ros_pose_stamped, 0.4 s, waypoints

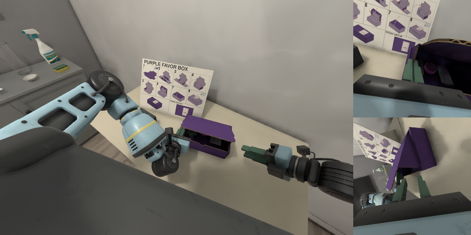R 428 -156 155, 36 75 -56, -12 -55 -82, 28. L 476 110 106, 95 1 -30, 2 -100 4, 2. Base. Head 20 50. Camera 164 26 574, 60 22 -77, 34 -94 0
right_pose: {position: {x: 0.4277, y: -0.1563, z: 0.1546}, orientation: {x: -0.871, y: 0.140, z: -0.133, w: 0.452}}
right_gripper: {position: 0.0278}
left_pose: {position: {x: 0.4758, y: 0.1099, z: 0.1057}, orientation: {x: 0.806, y: 0.018, z: 0.591, w: 0.009}}
left_gripper: {position: 0.0018}
base: {forward: 0.0000, left: 0.0000, turn_left: 0.000}
head: {pan: 0.351, tilt: 0.872}

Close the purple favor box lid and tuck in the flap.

right_pose: {position: {x: 0.4302, y: -0.1532, z: 0.1696}, orientation: {x: -0.810, y: 0.174, z: 0.011, w: 0.559}}
right_gripper: {position: 0.0308}
left_pose: {position: {x: 0.4758, y: 0.1101, z: 0.1063}, orientation: {x: 0.804, y: 0.019, z: 0.594, w: 0.010}}
left_gripper: {position: 0.0001}
